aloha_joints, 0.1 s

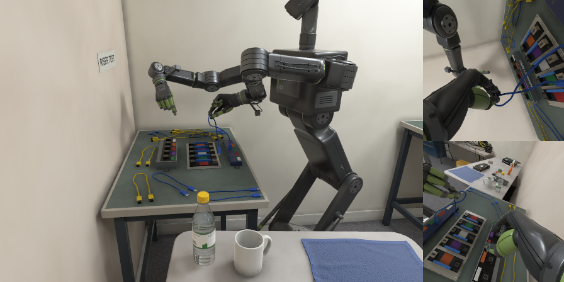R joints 67 35 -37 53 94 -106 -52, 530 -269 215, -33 10 -94, 26 96 1, 17, tips 15 25 124, 15 69 126, 6 44 74, -10 40 66, -22 39 60. L joints 100 -8 -116 120 -163 86 -130, 390 -138 214, 86 14 -48, -19 98 -4, 0, tips 15 -39 125, 24 -50 125, 7 -52 126, -10 -43 56, -22 -41 51. Torso joints 455. Base. Camera 832 1007 553, -33 -87 -35, -93 36 -1
[1.751, -0.148, -2.024, 2.102, -2.851, 1.501, -2.278, 0.00, 0.015, -0.039, 0.125, 0.024, -0.050, 0.125, 0.007, -0.052, 0.126, -0.010, -0.043, 0.056, -0.022, -0.041, 0.051, 1.170, 0.607, -0.645, 0.919, 1.635, -1.854, -0.912, 0.17, 0.015, 0.025, 0.124, 0.015, 0.069, 0.126, 0.006, 0.044, 0.074, -0.010, 0.040, 0.066, -0.022, 0.039, 0.060, 0.455, 0.000, 0.000, 0.000]

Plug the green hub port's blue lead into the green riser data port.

[1.751, -0.147, -2.024, 2.102, -2.851, 1.501, -2.278, 0.00, 0.016, -0.053, 0.120, 0.022, -0.044, 0.123, 0.006, -0.045, 0.123, -0.011, -0.043, 0.056, -0.021, -0.041, 0.052, 1.170, 0.607, -0.646, 0.919, 1.635, -1.854, -0.912, 0.17, 0.015, 0.025, 0.124, 0.015, 0.070, 0.126, 0.006, 0.044, 0.074, -0.010, 0.040, 0.067, -0.021, 0.039, 0.060, 0.455, 0.000, 0.000, 0.000]
